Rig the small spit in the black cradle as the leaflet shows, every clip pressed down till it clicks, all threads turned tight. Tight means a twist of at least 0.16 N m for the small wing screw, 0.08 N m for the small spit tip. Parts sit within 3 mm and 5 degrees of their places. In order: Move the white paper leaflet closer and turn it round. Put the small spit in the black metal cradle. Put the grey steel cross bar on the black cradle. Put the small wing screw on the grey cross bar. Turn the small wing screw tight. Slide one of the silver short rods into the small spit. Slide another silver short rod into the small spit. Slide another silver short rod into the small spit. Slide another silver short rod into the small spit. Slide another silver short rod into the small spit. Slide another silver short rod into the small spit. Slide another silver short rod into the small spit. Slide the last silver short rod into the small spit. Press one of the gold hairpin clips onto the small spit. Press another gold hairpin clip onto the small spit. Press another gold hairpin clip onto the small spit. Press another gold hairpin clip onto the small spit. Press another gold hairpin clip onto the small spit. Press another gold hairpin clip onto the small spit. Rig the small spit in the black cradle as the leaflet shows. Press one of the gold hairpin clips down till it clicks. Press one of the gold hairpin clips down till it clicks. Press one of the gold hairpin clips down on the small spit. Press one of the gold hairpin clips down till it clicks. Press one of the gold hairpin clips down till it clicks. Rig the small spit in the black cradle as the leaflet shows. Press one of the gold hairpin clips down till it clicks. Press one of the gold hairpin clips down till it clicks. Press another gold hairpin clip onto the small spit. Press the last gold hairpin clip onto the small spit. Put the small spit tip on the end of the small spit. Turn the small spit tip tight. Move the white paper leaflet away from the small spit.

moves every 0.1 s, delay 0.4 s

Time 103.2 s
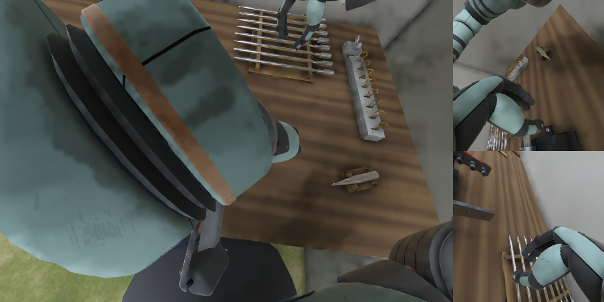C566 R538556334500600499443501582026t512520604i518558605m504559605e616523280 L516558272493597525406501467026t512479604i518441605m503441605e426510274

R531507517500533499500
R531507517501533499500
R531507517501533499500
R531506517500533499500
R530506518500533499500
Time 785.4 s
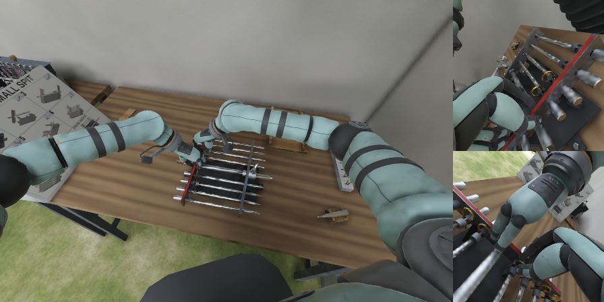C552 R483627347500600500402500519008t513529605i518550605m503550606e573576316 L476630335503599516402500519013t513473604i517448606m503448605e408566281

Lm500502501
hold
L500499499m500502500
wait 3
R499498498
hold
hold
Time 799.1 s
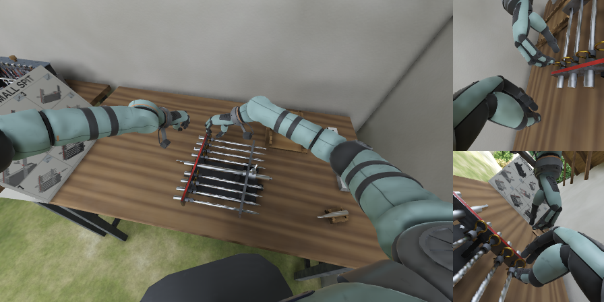C552 R490625368470595507407469520018t512524604i518555605m504554605e576585310 L461619370489593535429517432003t513468605i518453605m503453605e410551285

hold
hold
R499500498500498500500
R499501499500497500500
R500502499
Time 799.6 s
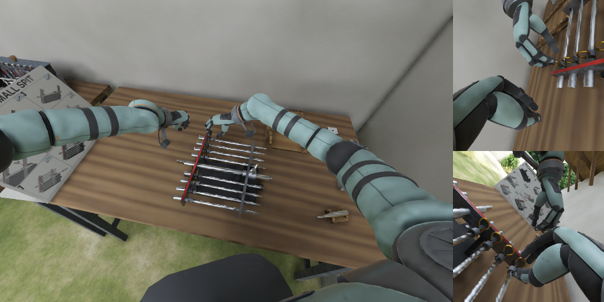C552 R491626368469595505406469513018t512524604i518555605m504555605e574586311 L461619370489593535429517432003t513468605i518453605m503453605e410551285

R500504499500499499500
R500505498
R500506498
R501506499
Rm500499501
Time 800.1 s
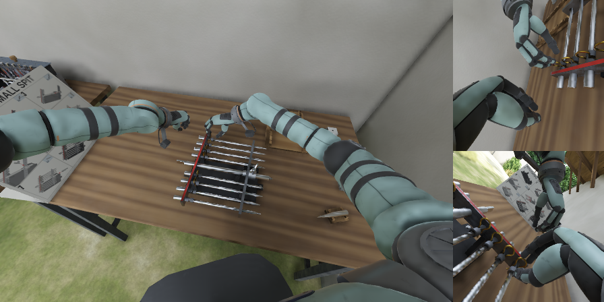C552 R490626369469595504406469511018t512524604i518555605m504555605e573586311 L461619370489593535429517432003t513468605i518453605m503453605e410551285

R500501498
R500496498
R500493499e502494503
R500490499e501493504
R500492498e499496502
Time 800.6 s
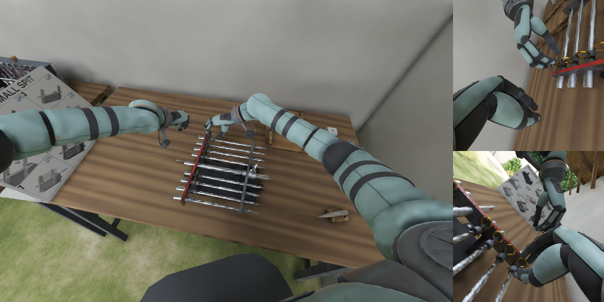C551 R490626369469595504406469510018t512524604i518555605m503555604e572586311 L461619370489593535429517432003t513468605i518453605m503453605e410551286

hold
R500498498
hold
hold
R500496499
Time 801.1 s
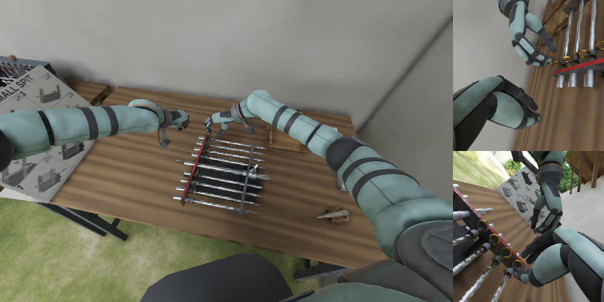C552 R491624368470595504405470510018t512524604i518555605m503555606e574584311 L461619370489593535429517432003t513468605i518453605m503453605e410551285

R500494497
R499493491500501500500
R497492484500502501500
R495494476500502501500
R495497471500502500500
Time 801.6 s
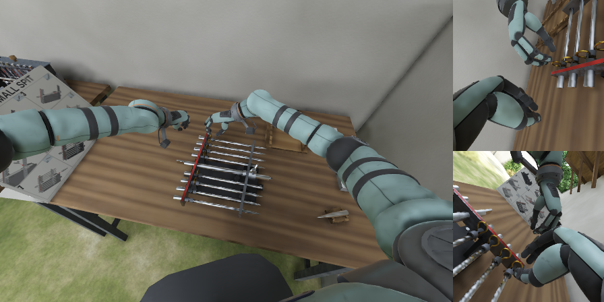C552 R491623368470595504405470510018t512524604i518555605m503555606e574584312 L461619370489593535429517432003t513468605i518453605m503453605e410551285

R494498468500503500500
R494498469499503500500
R495500473499502500500
R496501479500502501500
R497503487
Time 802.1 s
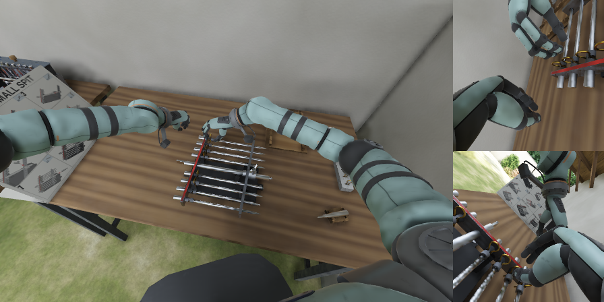C552 R489621357469595505406469514018t512524604i518555605m503555606e581584310 L461619370489593535429517432003t513468605i518453605m503453605e410551285

R499505493500500500500
R499505497
R499503499
hold
hold
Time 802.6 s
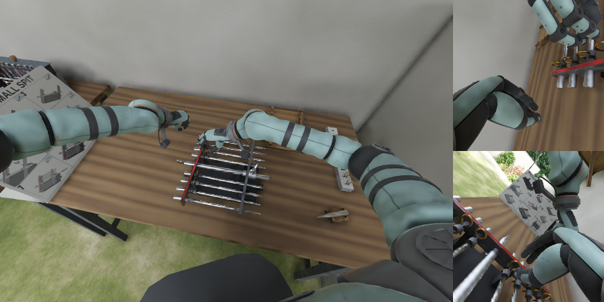C552 R487622346469595506407468518018t512524604i518555605m503555606e586585307 L461619370489593535429517432003t513468605i518453605m503453605e410551285

hold
R500500498
R500502499500501500500
R500502499
R500502499
R500501499500499500500
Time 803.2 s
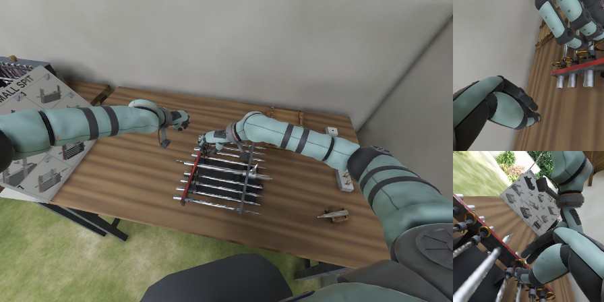C552 R487624346469595506407469518018t512524604i518555605m503555606e586586306 L461619370489593535429517432003t513468605i518453605m503453605e410551285

R500501498500498500500
hold
hold
hold
R500501499500499499500
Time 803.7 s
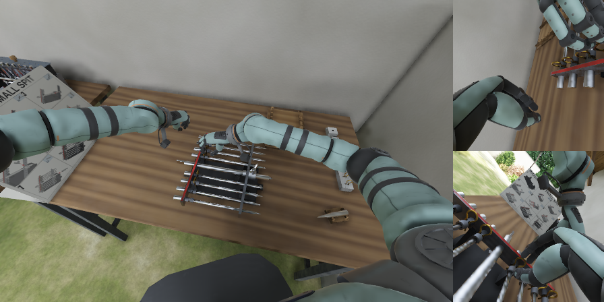C552 R487625346469595506407468518018t512524604i518555605m503555605e586587306 L461619370489593535429517432003t513468605i518453605m503453605e410551285

R500502499500498499500
R500504499
R500506499
R500507499m501498500
R500507498
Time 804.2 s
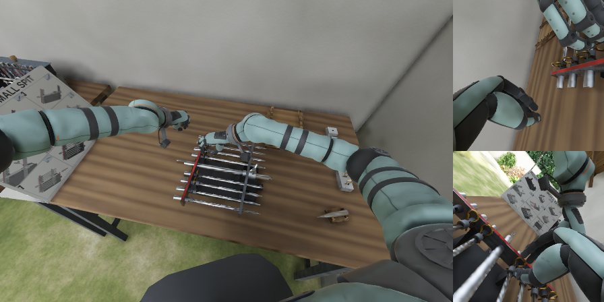C552 R487625346469595506407468516018t512524604i518555605m503555605e586587306 L461619370489593535429517432003t513468605i518453605m503453605e410551285

hold
hold
R500502498m500498502
R500498498
R500494498
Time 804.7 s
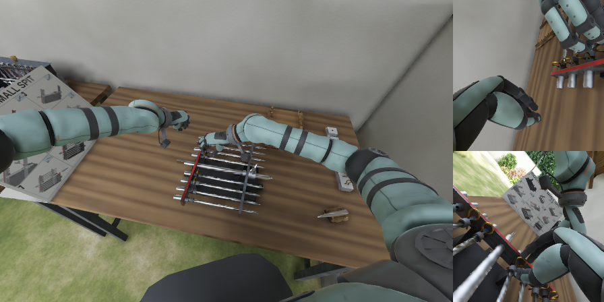C551 R486626347468595506407467516018t512524604i518555605m504555604e585587306 L461619370489593535429517432003t513468605i518453605m503453605e410551286

R500492498
R500493498
R499496498m500501499
hold
hold
R500495499 L498499493501499499500
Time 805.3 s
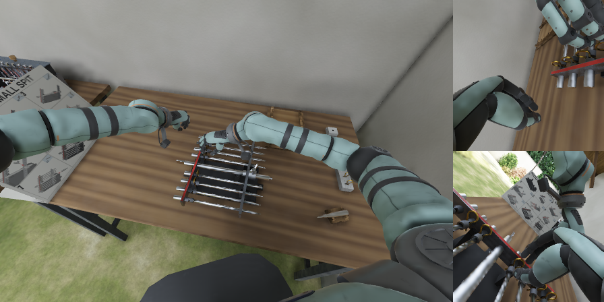C552 R487624346469595505406469516017t512524604i518555605m504554606e586586306 L461619370489593535429517432003t513468605i518453605m503453605e410551285

R502492499500499500500t500502500i500498500m500498500 L495499485502498498500
R508490498501497500500t501506499i500496499 L490500474504497497500
R516490497501494499500t500501500i500499500m500499500 L487500465506496495500
R528494496501490498500t501507498i500496499m500498499 L484499457507495494500
R539498496502486497500t501514495i499491497m500495498 L482499452508494493500
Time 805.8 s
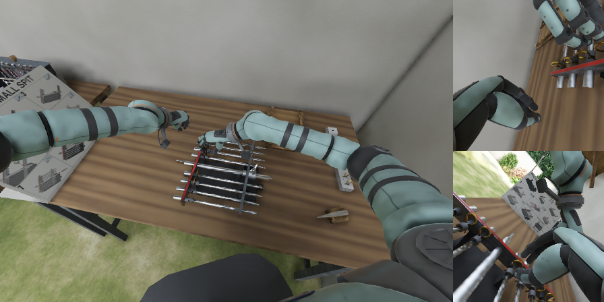C552 R487623346469595505406469516018t512524604i518555605m504555605e586585307 L461619369489593536429518432003t513468605i518453605m503453605e409552284

R546501496502484497500t500501500i500499500m500499500 L481499450509493493500
R550503496502483497500t500504499i500497499m500498500 L481499449509493493500
R552504496502482496500t499491503i501506502m500503501 L482499449509494493500
R551505495502481496500m500502501 L482500451508494493500e483523444
R551505495502481496500 L484501455507494494500e488518447
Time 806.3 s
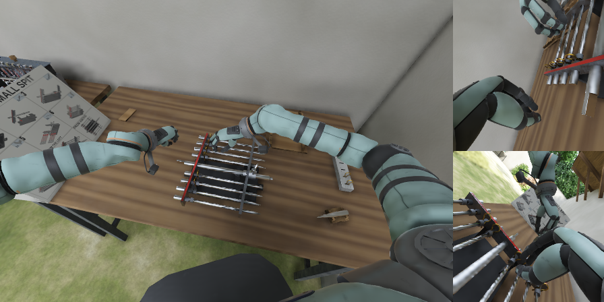C552 R499620345471596503404471500006t513532602i518549604m504551604e594582304 L454619350494589545437532429003t513468605i518453605m503453605e389568266

R551505496502482496500 L486501461507495495500e493515452
R552505496502482496500 L490500473505497496500
R552505496502482496500 L495500483503498498500
R552505496502482496500 L498500492501499499500
R552505496502482496500
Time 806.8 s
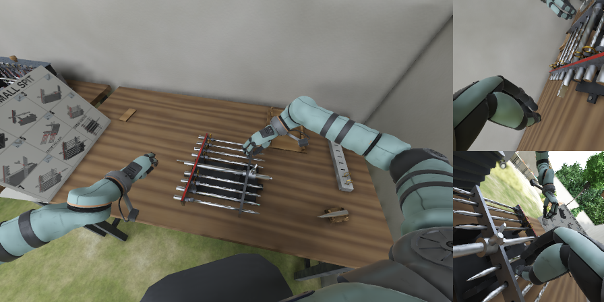C551 R527623344477597498408478467012t513528604i518552605m504552605e604578299 L444619324499581558452550429003t513468605i518453605m503453605e377583235

R552505496502482495500 L500500499
R552505495502482495500
R551504494502481495500
R551504494502481495500
R552505495502482496500
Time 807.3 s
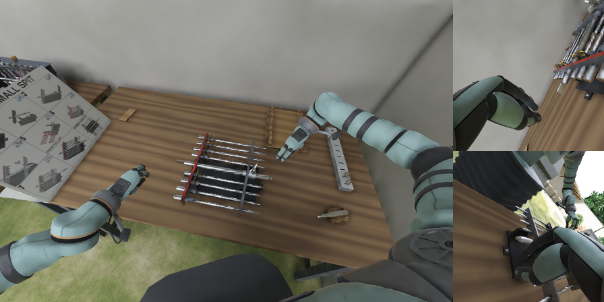C551 R556626342483599496424485437013t513527604i518553605m504552605e609573297 L441619316500578562456556430003t513468605i518453605m503453605e376585224

R552505496502482496500
R551505495503482495500
R550504495503482495500
R546503495502484496500
R540503495502486496500
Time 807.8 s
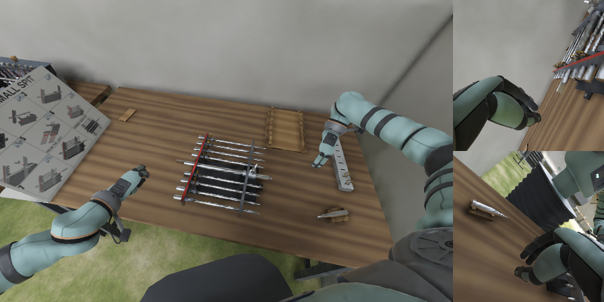C551 R585629340491600496449492414013t513527604i518553605m504552605e612569295 L441619316500578562456556430003t513468605i518453605m503453605e376586224

R528502496501490496500
R517501497501494497500
R508500498501497499500
hold
hold
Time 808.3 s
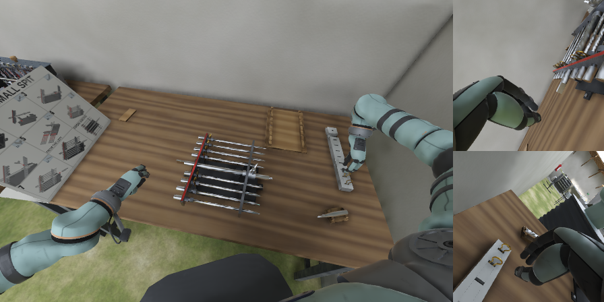C551 R611632338498600499478499402013t513527604i518553605m504552605e614568293 L441619316500578562456556430003t513468605i518453605m503453605e376586224

R499498499500500499500
hold
R500498499
hold
hold
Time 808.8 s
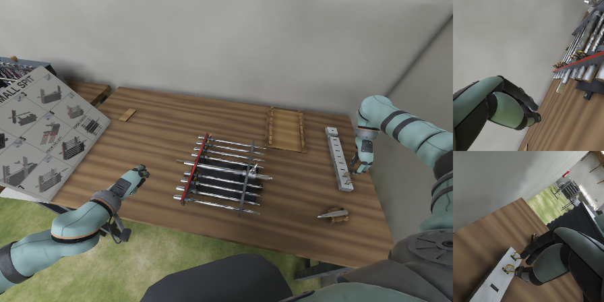C551 R616633338499600500484500401013t513527604i518553605m504552605e614569293 L441619316500578562456556430003t513468605i518453605m503453605e376586224

L499499500
hold
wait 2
R499500499
R499503498
R499507498
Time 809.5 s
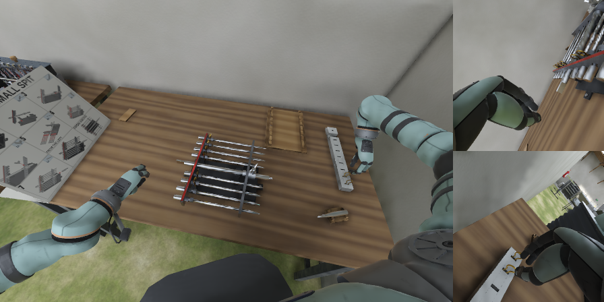C551 R616633338500600500484500401013t513527604i518553605m504552605e614569293 L441619316500578562456556430003t513468605i518453605m503453605e376586224

R499509498
R499510498
R499510499
R499507499
R500503499
hold
